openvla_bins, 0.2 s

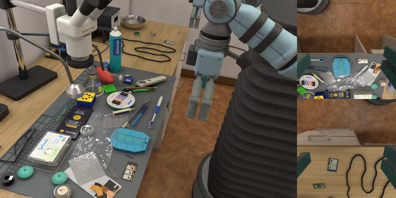R 234 -381 1299, -8 80 59, -25 56 -79, 120. L 123 6 626, -8 80 59, -25 56 -79, 120. Camera 594, 8 -80 -59

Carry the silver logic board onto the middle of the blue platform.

128 128 128 128 128 128 242 128 128 128 128 128 128 236
